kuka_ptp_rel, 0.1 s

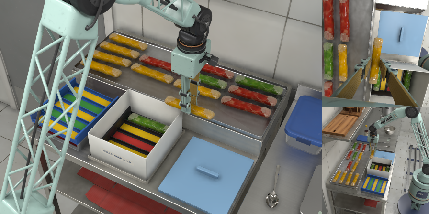R joints 101 23 108 -1 48 -100, -108 -668 171, -1 -1 -100, 2 100 -1, 35. Torso joints 15. Base. Camera -560 349 1209, 35 -63 -69, -88 -48 0

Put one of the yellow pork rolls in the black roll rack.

PTP_REL {A1 -1.62, A2 -1.05, A3 1.72, A4 -0.10, A5 -0.70, A6 1.50}
GRIP(33.9)
